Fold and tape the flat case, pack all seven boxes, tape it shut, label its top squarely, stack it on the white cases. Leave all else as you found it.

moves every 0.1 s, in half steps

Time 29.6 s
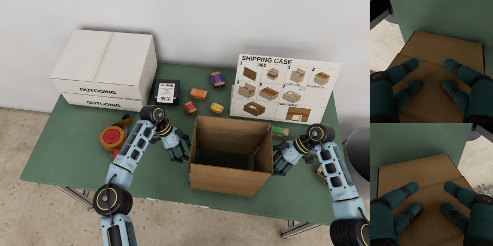C559 R575728338444581482486470406035t519474631i519525631m481525631r481475631e615696272 L496728349549581467514530594034t519525631i519475631m481475631r481526631e444690294

R488516496 L510516494
R500508496 L500508496
R514500494m500502501 L488502498
R531484494 L472486501
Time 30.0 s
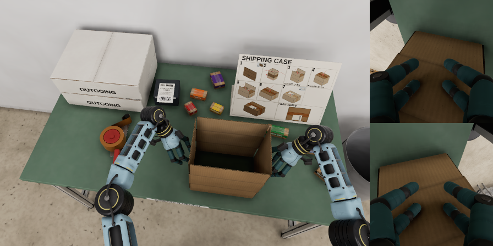C559 R575730338444581482487469406035t519474631i519525631m481527631r481475631e615697272 L495730349549581467514531594034t519525631i519475631m481474631r481525631e444691295

R546466490m500500501 L457466504
R553440490m500498500r500499500 L448440504
R556422489 L444422504500500500500
R543434491 L456434502
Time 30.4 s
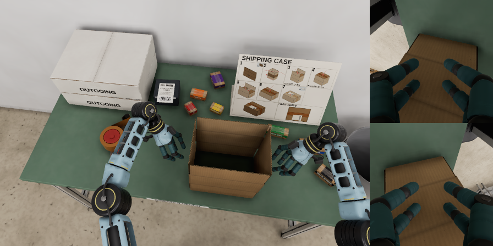C559 R583723337443580482486469406035t519474631i519525631m481526632r481475631e618693271 L488723350549581467513531594034t519525631i519475631m481474632r481525631e443688294

R524460492 L476458499
hold
hold
hold
